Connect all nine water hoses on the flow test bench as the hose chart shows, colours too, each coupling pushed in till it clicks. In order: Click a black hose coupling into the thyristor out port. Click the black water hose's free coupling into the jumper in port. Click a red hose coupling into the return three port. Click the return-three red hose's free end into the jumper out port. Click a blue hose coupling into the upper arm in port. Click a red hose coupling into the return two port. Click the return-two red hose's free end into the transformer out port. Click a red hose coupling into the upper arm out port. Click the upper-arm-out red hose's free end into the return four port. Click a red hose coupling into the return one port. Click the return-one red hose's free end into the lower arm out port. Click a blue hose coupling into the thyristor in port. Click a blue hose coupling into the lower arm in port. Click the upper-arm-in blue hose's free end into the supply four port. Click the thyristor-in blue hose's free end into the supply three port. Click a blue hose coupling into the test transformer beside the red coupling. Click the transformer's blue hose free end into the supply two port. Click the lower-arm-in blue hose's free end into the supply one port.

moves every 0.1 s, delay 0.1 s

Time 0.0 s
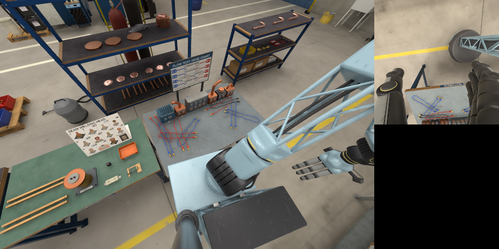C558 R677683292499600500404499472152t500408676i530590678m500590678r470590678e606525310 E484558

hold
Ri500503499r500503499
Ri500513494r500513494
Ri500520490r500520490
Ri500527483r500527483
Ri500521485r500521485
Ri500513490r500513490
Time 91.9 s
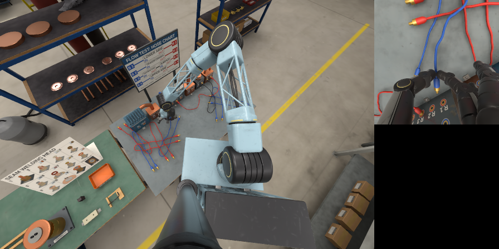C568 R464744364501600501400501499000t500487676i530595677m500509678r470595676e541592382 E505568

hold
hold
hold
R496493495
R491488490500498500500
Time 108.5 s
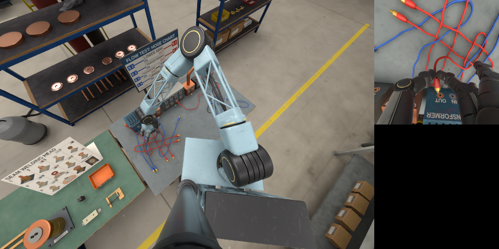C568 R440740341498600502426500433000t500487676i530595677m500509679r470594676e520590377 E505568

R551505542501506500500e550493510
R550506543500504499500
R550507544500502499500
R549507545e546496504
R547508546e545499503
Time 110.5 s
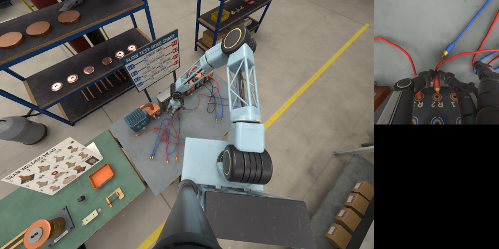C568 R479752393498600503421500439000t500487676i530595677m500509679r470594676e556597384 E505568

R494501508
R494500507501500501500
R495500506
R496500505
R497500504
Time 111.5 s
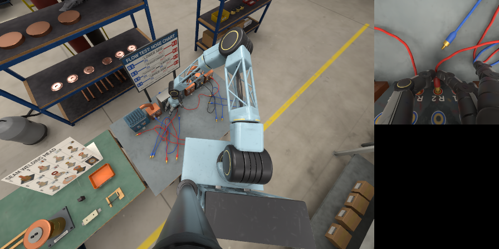C568 R476753397498600503420500440000t500487676i530595677m500509679r470594676e555598384 E505568

hold
hold
R497498501503496502500
R496497501505493504500
R495497501505493505500
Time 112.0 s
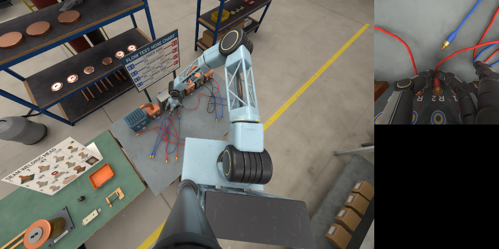C568 R476753397497600504421500438000t500487676i530595677m500509679r470594676e554598384 E505568

R495497503504495504500
R494498505
R492499507
R491499509
R490499511e499505501
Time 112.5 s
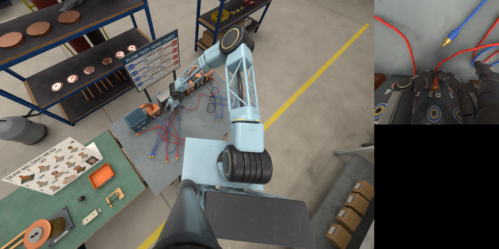C568 R473752398492599508426500433000t500487676i530595677m500509679r470594676e554596384 E505568

R491498511
R494499507
R498498502
R502498497
R502498497
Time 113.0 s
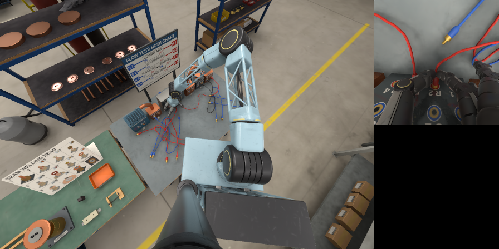C568 R473752399492599508426500433000t500487676i530595677m500509679r470594676e554597384 E505568

hold
hold
hold
Rt500520490i500503498m500471483r500503499
R500497500t500508495i500514492m500486492r500514493
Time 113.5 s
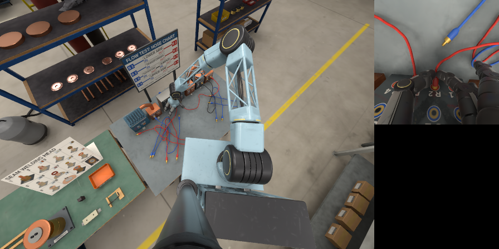C568 R474752398492599509426500433000t500487676i530595677m500509679r470594676e555596384 E505568

Rt500495498i500520489m500505498r500521487
R500495500t500491499i500521487m500512499r500523484
R501488498t500490500i500515489m500513500r500518487
R501479492t500493501m500509501
R490473481501499501500i500505495m500503501e498478494
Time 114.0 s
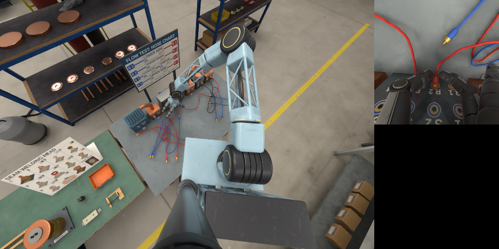C568 R474750398491599509426500433016t500480675i530619662m500518677r470620660e556594383 E505568

R475472470502498502500t500499500i500504496e488479494
R459480462503497503500i500504496e474488496
R449489458503496503500e461496497
R445496457503496503500e455505498
R444498457503496503500e454509498
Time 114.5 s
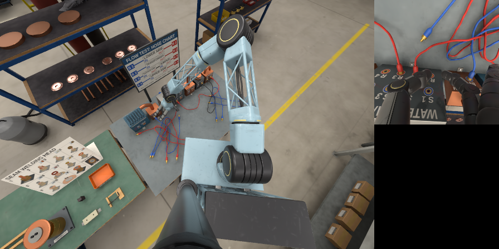C568 R459739383487598513429500430022t500477676i530621660m500522678r470625657e547586381 E505568

R444500458503497504500e454513497
R444501458503497504500e452515495
R444502458504496504500e453518494
R446506459504496504500
R452515463503497504500
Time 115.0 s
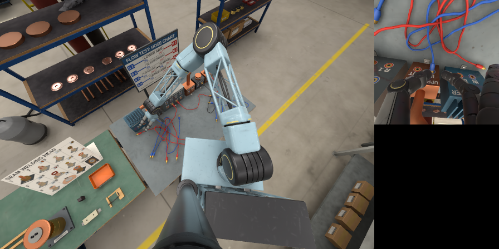C568 R430739362481597518433500426022t500477676i530621660m500522678r470625657e522592379 E505568

R461524470502497503500
R477529483
R492527493e490529501
R501517499i500505496e500518503
R502506501
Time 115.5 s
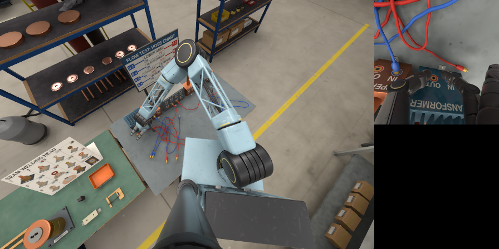C568 R414750349477595520436501423022t500477676i530621660m500522678r470625657e505606376 E505568

Ri500503497
hold
R500501501501500501500t500501500m500498500
R498509504501500502500t500504500m500495500
R495518507502499502500t500505499i500498502m500492497r500499501
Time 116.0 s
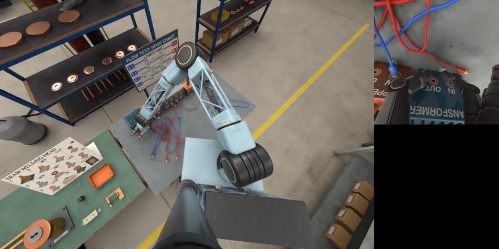C568 R413752349476595520436500423021t500477676i530625657m500521678r470625657e505608376 E505568

R496523508502500502500t500501500i500500501m500498499r500500499
R498521503m500499500
R502513493t500506498i500498502m500490497r500498501
R505505483t500500501i500500499m500501501r500503497
R507500476t500503499i500501499m500497499r500504496e499505500
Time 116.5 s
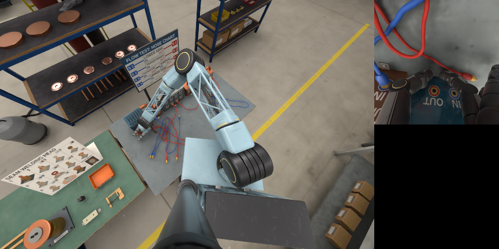C568 R412761350474594522436500423007t500482675i530623659m500511676r470619662e503616376 E505568

R508499474t500499501i500503497m500506502r500505496e499506500
R509500473r500505496e499508500
R509500473
R509501472r500503497
R509500473
